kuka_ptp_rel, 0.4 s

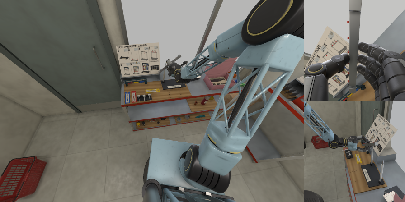R joints 15 30 27 127 -7 -45 136, 810 162 286, 90 31 -31, -6 -60 -80, 15, tips 0 -22 175, 30 16 178, 0 16 178, -30 17 178. Torso joints 543. Base. Camera 12 213 844, 57 8 -82, 14 -99 0

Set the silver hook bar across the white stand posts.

PTP_REL {A1 10.60, A2 9.70, A3 7.00, A4 -4.03, A5 -7.51, A6 -13.18, A7 20.08}
GRIP(0.3)
